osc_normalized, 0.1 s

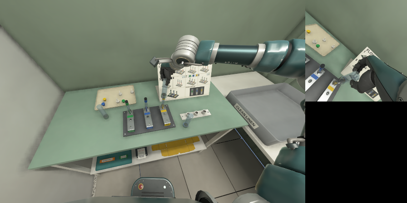R 563 -62 1130, 1 -2 -100, 96 30 0, 24, tips 15 26 124, 23 65 125, 7 66 125, -10 43 56, -22 42 51. Base. Camera 131 -2 1475, 64 1 -77, 2 -100 0

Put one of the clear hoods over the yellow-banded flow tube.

[0.001, -0.003, -0.076, 0.000, 0.000, 0.000, 0.80, 0.000, 0.000, 0.000, 0.000, 0.000, 0.000, 0.000, 0.000, 0.000, 0.000, 0.000, 0.000, 0.000, 0.000, 0.000, 0.000, 0.000, 0.000]
